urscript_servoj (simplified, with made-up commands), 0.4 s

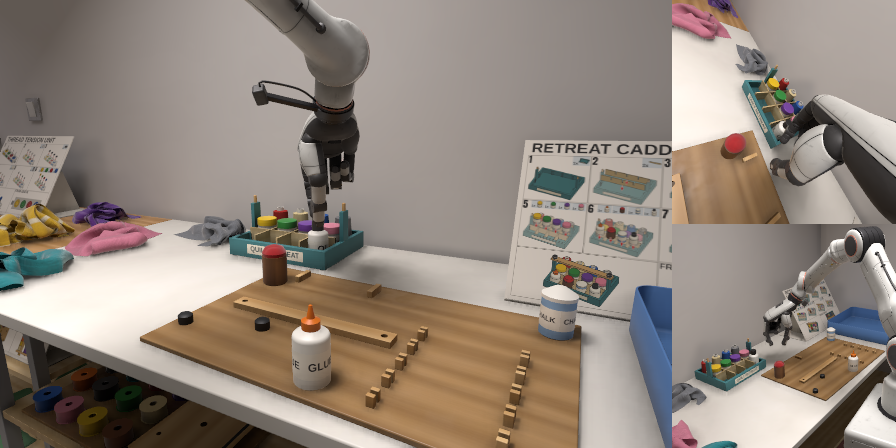R joints 33 35 87 31 58 -109, 674 -238 139, 1 0 -100, 85 53 1, 19, tips 21 39 176, 21 95 178, 9 62 104, -14 58 90, -30 54 82. Torso joints 511. Base. Camera -17 -573 298, 89 38 -23, 39 -92 -1
servoj([0.5724, 0.6188, 1.5180, 0.5383, 1.0155, -1.9062])
rq_move(220)
set_thumb([0.021, 0.039, 0.176])
set_index([0.021, 0.095, 0.178])
set_middle([0.009, 0.062, 0.104])
set_ring([-0.014, 0.058, 0.090])
set_little([-0.030, 0.054, 0.082])
set_torso([0.511])
set_base([0.000, 0.000, 0.0000])

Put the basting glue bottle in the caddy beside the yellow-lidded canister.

servoj([0.7149, 0.4970, 1.7025, 0.5329, 1.0600, -2.0601])
set_middle([0.009, 0.062, 0.105])
set_ring([-0.015, 0.058, 0.093])
set_little([-0.030, 0.055, 0.084])
